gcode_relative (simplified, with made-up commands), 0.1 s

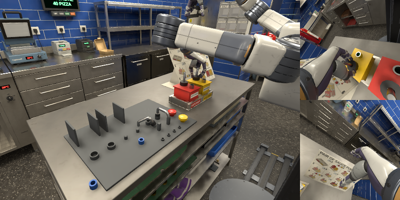R 622 -125 445, 0 0 -100, 100 0 0, 96, tips 15 -12 123, 21 106 124, 4 106 125, -13 107 122, -28 104 102. L 468 8 133, 1 0 -100, 53 85 0, 32, tips 16 -23 124, 24 -71 125, 6 -70 125, -10 -41 57, -21 -41 51. Base. Camera -23 786 421, 67 -59 -45, -66 -75 0

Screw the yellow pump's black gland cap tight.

T2 G91 G1 X-0.1 Y0.7 Z-0.1 A0.0 B0.2 C-11.6 S17.2
